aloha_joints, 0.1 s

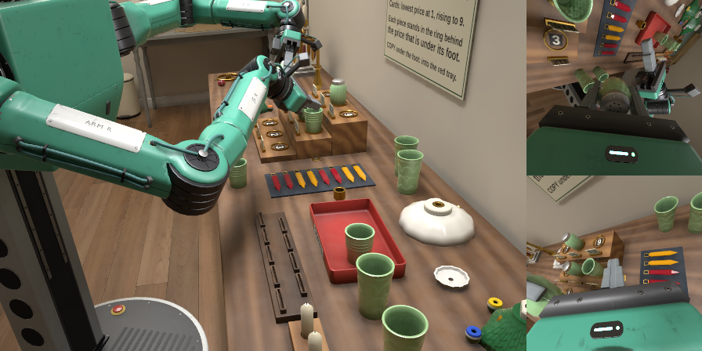R joints 64 -10 -78 84 23 -58 71, 566 340 948, 55 65 -53, 55 -76 -36, 0. L joints 102 88 -106 103 -44 77 -148, 469 423 993, -1 -73 -68, 41 -63 66, 50. Torso joints 599. Base. Camera 697 -754 1313, -22 86 -46, 97 22 -6
[1.786, 1.532, -1.845, 1.798, -0.768, 1.342, -2.581, 0.46, 1.109, -0.180, -1.358, 1.469, 0.400, -1.013, 1.235, 0.00, 0.599, 0.000, 0.000, 0.000]

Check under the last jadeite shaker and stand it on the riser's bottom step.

[1.788, 1.543, -1.834, 1.863, -0.929, 1.320, -2.517, 0.36, 1.109, -0.180, -1.358, 1.470, 0.400, -1.014, 1.236, 0.00, 0.599, 0.000, 0.000, 0.000]
